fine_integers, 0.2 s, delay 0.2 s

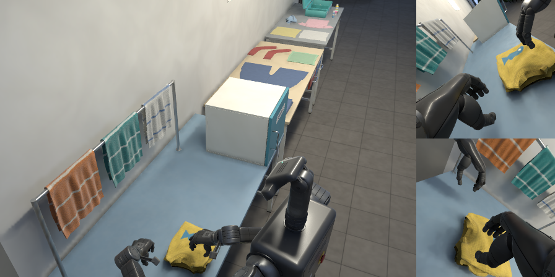R 374 9 148, 19 2 -98, 97 12 19, 45, tips 15 17 125, 21 77 126, 4 77 126, -13 78 122, -28 79 109. L 532 158 149, 8 -17 -98, -42 89 -19, 45, tips 15 -17 124, 21 -77 125, 4 -77 125, -13 -77 122, -28 -79 109. Base. Camera -256 761 1439, 49 -65 -58, -80 -60 -2
37403,893,14775,19874,22483,2134,4475,1497,1684,12453,2096,7667,12552,402,7651,12557,-1267,7752,12193,-2786,7877,10948,53214,15850,14886,-6729,30098,-2889,4506,1481,-1680,12419,2097,-7672,12524,406,-7700,12511,-1273,-7691,12190,-2771,-7938,10944,0,0,0

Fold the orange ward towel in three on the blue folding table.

37646,909,14679,19888,22514,2110,4508,1510,1660,12454,2089,7666,12547,406,7658,12554,-1262,7697,12194,-2782,7896,10946,53463,15870,14729,-6746,30128,-2876,4532,1492,-1655,12420,2084,-7670,12504,403,-7643,12504,-1269,-7632,12190,-2764,-7898,10940,7310,-4053,2081
